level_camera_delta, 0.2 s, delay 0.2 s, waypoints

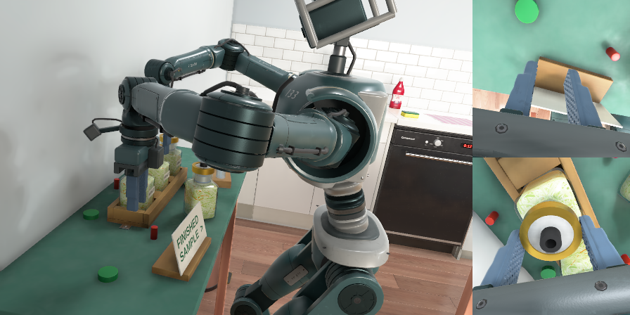R -190 333 1032, 0 100 -1, 91 0 -40, 58. L -158 335 690, 0 100 0, 14 0 99, 30. Base. Camera 485, 4 31 95, 99 -11 0

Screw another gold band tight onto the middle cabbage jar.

R502500502502572499491 L500499500 B500500500
